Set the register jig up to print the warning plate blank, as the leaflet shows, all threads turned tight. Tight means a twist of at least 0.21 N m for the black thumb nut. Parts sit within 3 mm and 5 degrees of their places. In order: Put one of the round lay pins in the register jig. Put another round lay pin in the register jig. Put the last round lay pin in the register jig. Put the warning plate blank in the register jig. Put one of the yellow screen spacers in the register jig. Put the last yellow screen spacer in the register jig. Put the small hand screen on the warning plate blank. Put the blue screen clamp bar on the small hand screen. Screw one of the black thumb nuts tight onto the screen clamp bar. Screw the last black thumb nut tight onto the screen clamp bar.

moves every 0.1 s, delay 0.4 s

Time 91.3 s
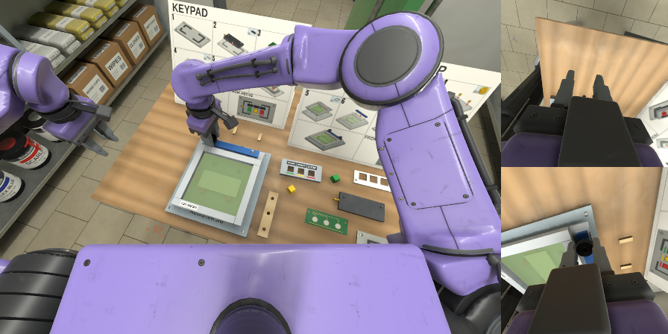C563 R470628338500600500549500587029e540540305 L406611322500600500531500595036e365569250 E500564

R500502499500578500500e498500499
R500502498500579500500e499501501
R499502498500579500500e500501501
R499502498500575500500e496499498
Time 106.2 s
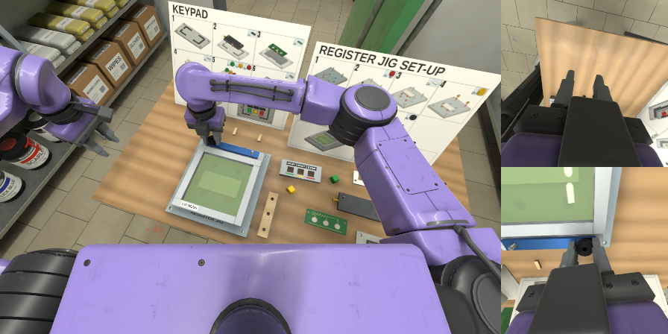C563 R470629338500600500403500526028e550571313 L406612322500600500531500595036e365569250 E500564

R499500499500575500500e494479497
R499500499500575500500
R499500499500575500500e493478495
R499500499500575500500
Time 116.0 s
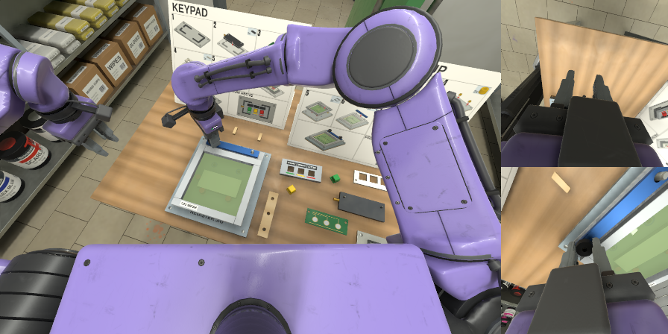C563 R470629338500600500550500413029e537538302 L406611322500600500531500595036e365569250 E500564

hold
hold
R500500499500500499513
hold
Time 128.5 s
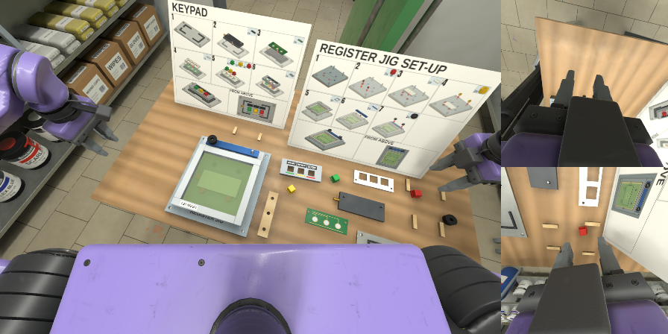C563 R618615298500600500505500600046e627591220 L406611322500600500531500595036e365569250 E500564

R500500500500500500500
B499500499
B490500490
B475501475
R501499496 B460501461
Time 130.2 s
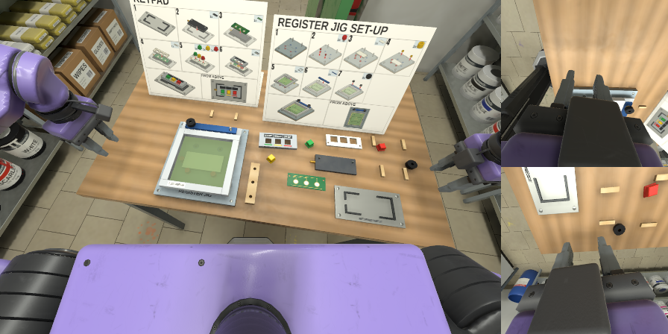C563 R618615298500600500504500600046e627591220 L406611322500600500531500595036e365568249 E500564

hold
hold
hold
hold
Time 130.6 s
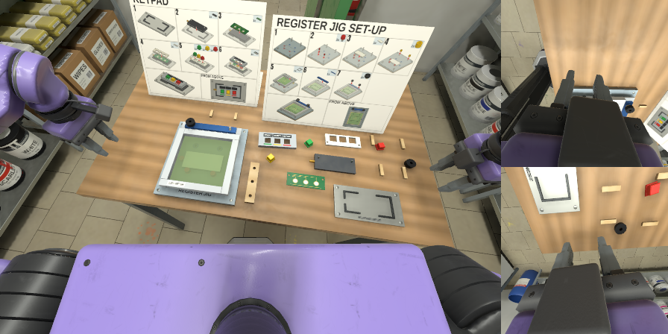C563 R618615298500600500504500600046e627591220 L406611322500600500531500595036e365568250 E500564

E501499
E512490
E527476
E537468
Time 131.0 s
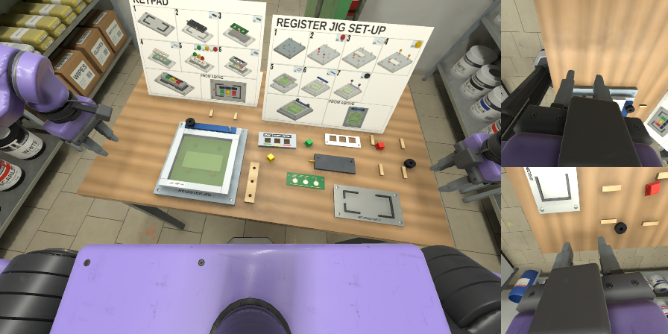C563 R618615298500600500504500600046e627591220 L406611322500600500531500595036e365568250 E500564

E530473
hold
hold
hold
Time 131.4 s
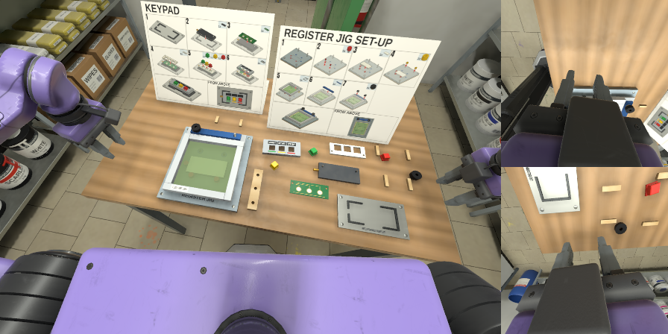C561 R621616291500600500510500600046e625591212 L411612326500600500536500593036e366569257 E503561

hold
hold
hold
R505505510500495500500e504496507
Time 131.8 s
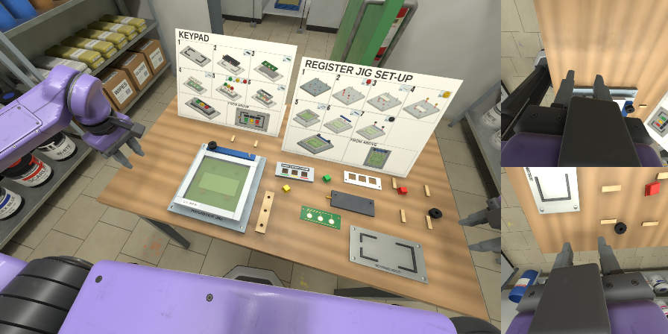C556 R626617279500600500518500598046e623592201 L419613332500600500544500590036e368570267 E508557

R509510520500489500500e508494515
R515516532500483500500
R518520539500480500500
R520522542500479500500
R520523542501478500500
R517524536501481499500
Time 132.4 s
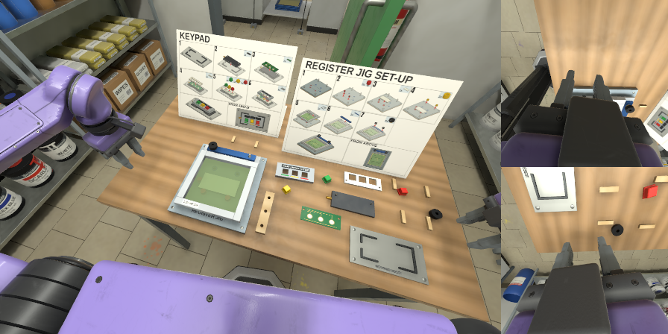C556 R627618282500600500512500599046e624592202 L419613332500600500544500590036e368570267 E508557

R514524528501485499500
R509518517501491499500
R505511509
hold
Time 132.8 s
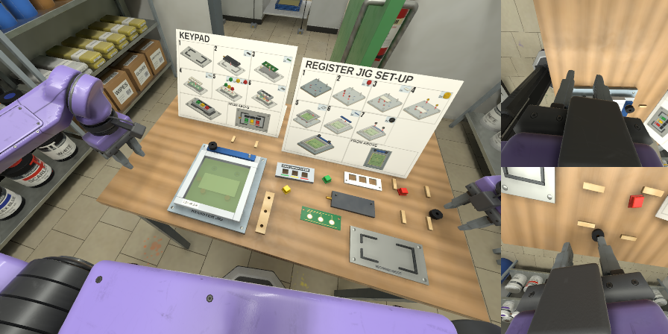C556 R633625294499600499490501599046e628589212 L419613332500600500544500590036e368570267 E508557

hold
hold
hold
R499507501
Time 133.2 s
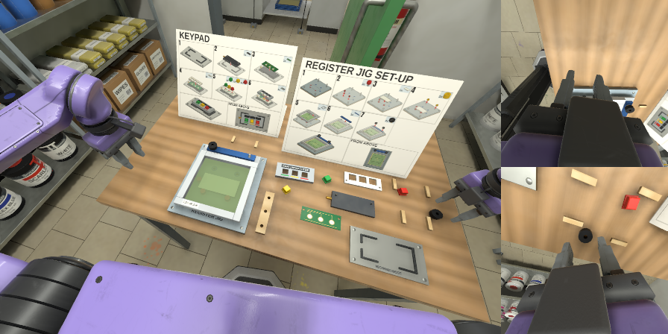C556 R636631300500600499480500598046e630585217 L419613332500600500544500590036e368570267 E508557

R498515501e498508498
R498521500e498508499
R499523500
R499522500
R499520500
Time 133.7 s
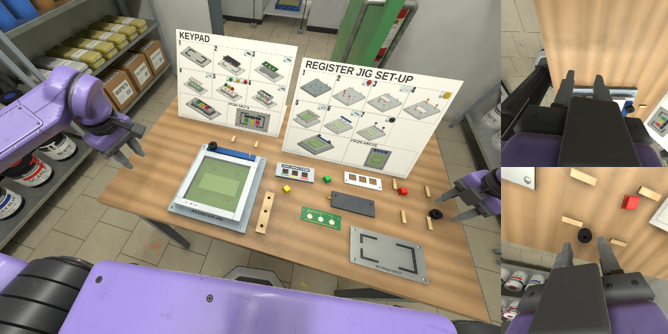C556 R636631300500600500479500598046e630585217 L419613332500600500544500590036e368570267 E508557

R500513500
hold
R500502500
hold
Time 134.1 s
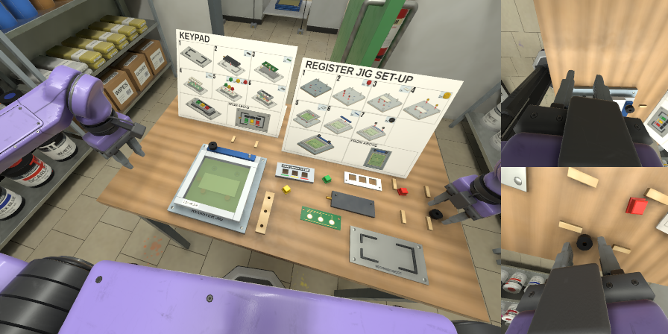C556 R635638300500600500479500598046e630588217 L419613332500600500544500590036e368570267 E508557

hold
R500500500500500500460
R500500500500500500460
R500500500500500500460
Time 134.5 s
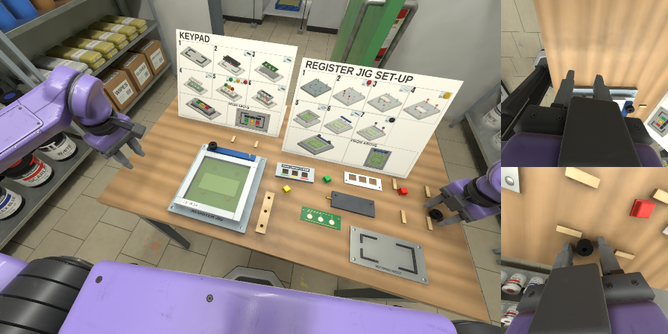C556 R635641300500600500479500598046e630588217 L419613332500600500544500590036e368570267 E508557

R500500500500500500490
R500492500500500500490
R500479500500500500490
R500463500
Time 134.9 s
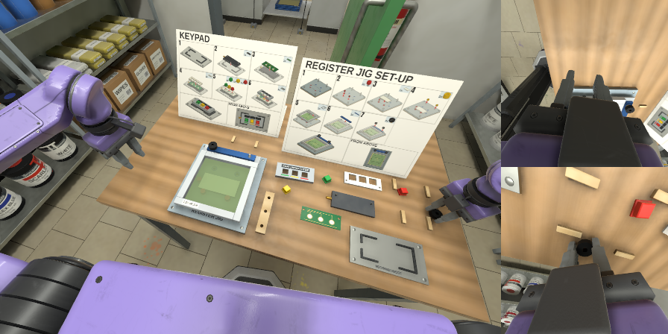C556 R635641300500600500479500598027e630588217 L419613332500600500544500590036e368570267 E508557

R500452500
R493449502500497500500
R480453507500492500500
R464464513499485500500
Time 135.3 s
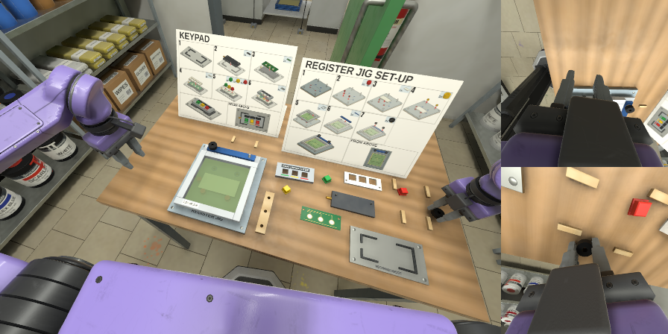C556 R635638300500600500480500598027e630588217 L419613332500600500544500590036e368570267 E508557

R450478518499480500500
R440489521499477500500
R435496522500475501500
R434499522500474501500
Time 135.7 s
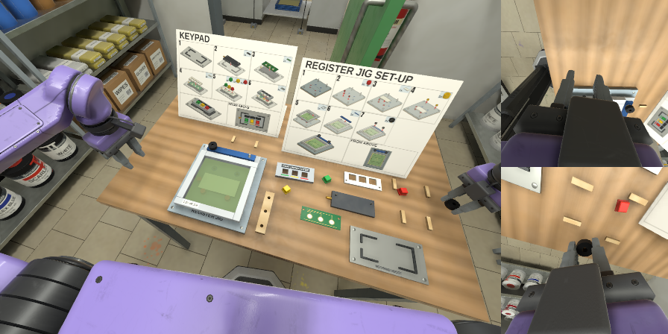C556 R632623302500600501475499597027e631583218 L419613332500600500544500590036e368570267 E508557

R434500522501474501500
R434500522501473501500
R433500522501473501500
R433501522500473501500
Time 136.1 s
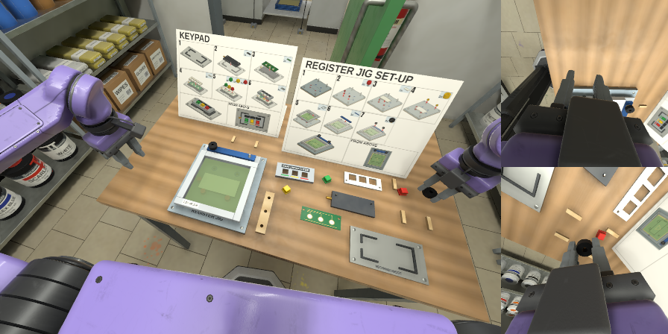C556 R615619308501600499453501588027e633572225 L419613332500600500544500590036e368570267 E508557

R432501522500474502500
R432501523500474502500
R433500523501474502500
R433500523501474501500
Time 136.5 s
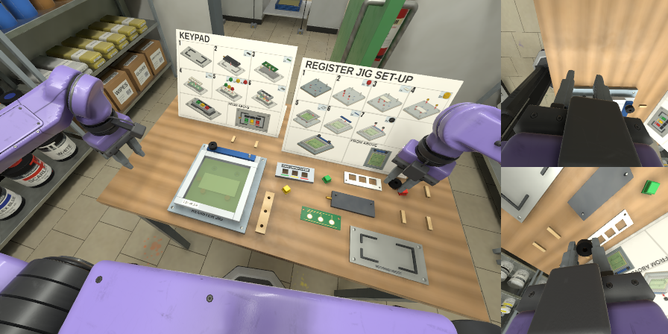C556 R595619315501600500430501571027e631557238 L419613332500600500544500590036e368570267 E508557

R433500523501474501500
R432500523501473501500e463490550
R432500523501473501500e461496548
R433500523501473501500e459500546
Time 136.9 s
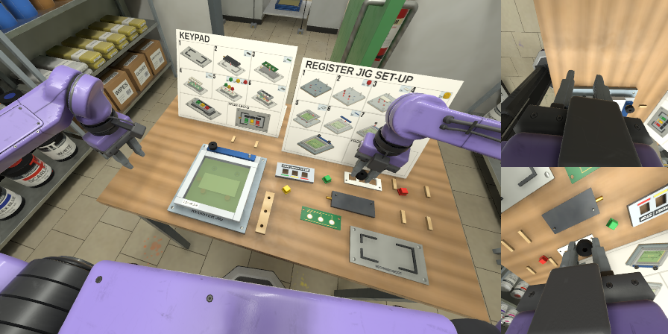C556 R574619322500600499413501549027e623545255 L419613332500600500544500590036e368570267 E508557

R433500523500474501500e456502544
R433499523500474501500
R433499523500474501500
R433499523501474501500
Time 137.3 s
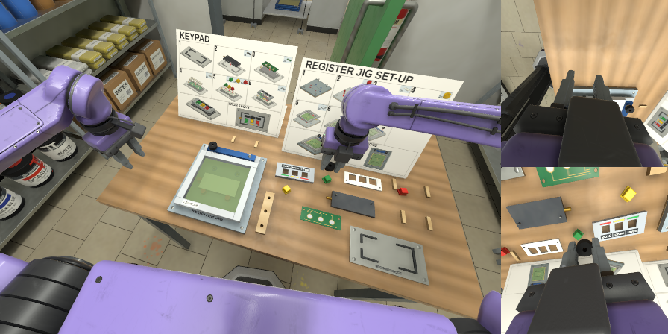C556 R554619329501600499403501523027e612540271 L419613332500600500544500590036e368570267 E508557

R433500523501474501500
R433500523501474501500e447517530
R433500523501474501500
R437500522501475501500
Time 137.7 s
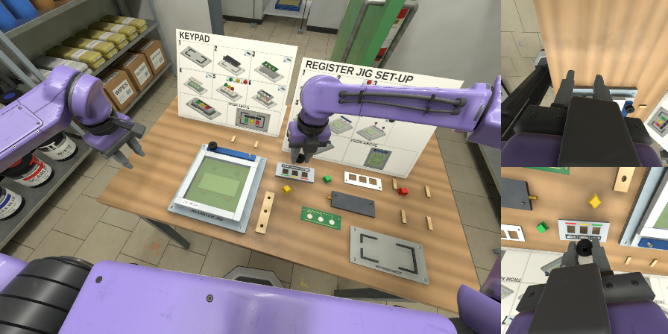C556 R533619336501600499400501495027e598541285 L419613332500600500544500590036e368570267 E508557

R443500520501477501500
R457499515501482501500
R473499509
hold
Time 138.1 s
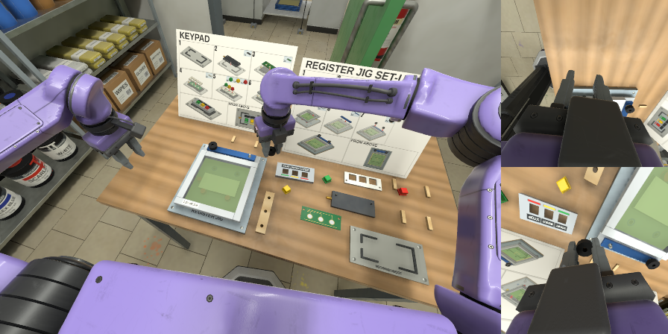C556 R513619344501600499405500468027e581545295 L419613332500600500544500590036e368570267 E508557

hold
hold
hold
hold
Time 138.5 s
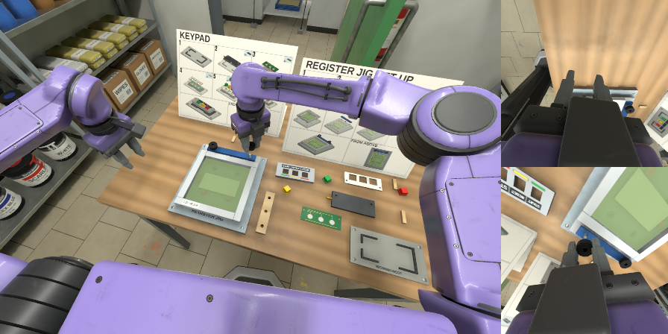C556 R500619348501600499413500451027e567549299 L419613332500600500544500590036e368570267 E508557

R500510501
R501520501
R501527500
R501527500
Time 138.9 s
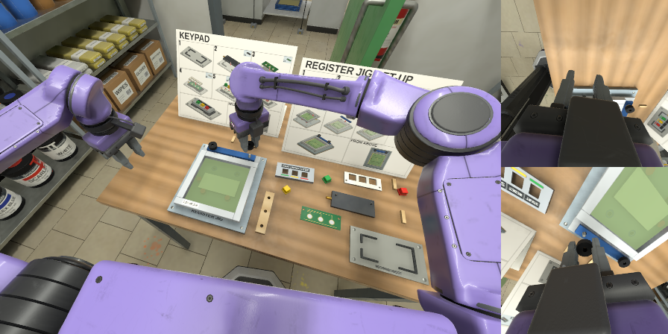C556 R499619348500600500413500450027e566550299 L419613332500600500544500590036e368570267 E508557

R500522500
R500516500
hold
R500505500
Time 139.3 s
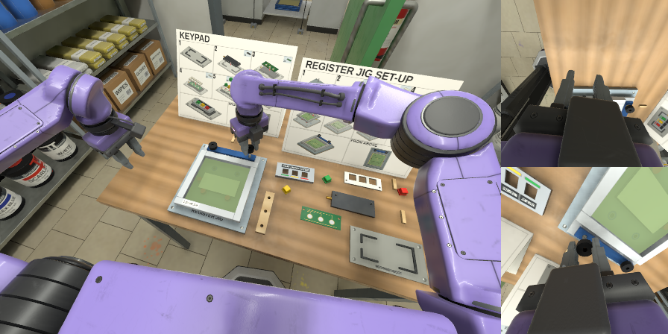C556 R499624349500600500413500450027e566552300 L419613332500600500544500590036e368570267 E508557

hold
hold
R499502500500522500500e498499500
R499502500500544500500
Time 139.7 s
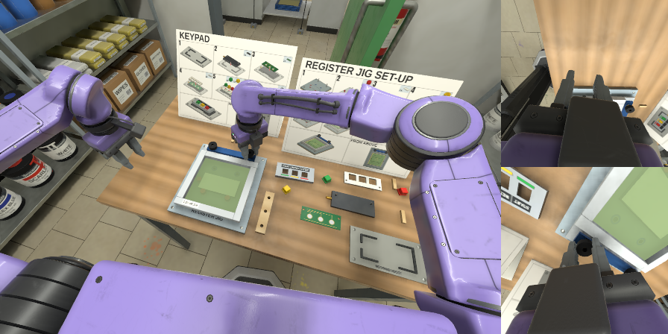C556 R499629349500600500413500450027e565554301 L419613332500600500544500590036e368570267 E508557

R499502500500564501500
R499502500500571501500
R499502500500574500500
R500502500500575500500e487481494
R500502500500575500500
